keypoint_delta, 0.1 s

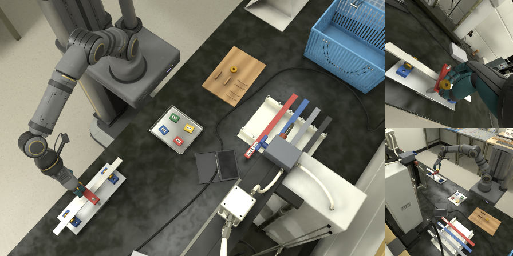R -360 1163 267, 0 100 0, 64 0 -77, 21, tips 13 22 104, 20 57 105, 5 56 104. Base. Camera 1222, 0 93 37, 100 0 0

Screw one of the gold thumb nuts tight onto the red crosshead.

R501500500524500495479500506t500508497i499496499m500497499
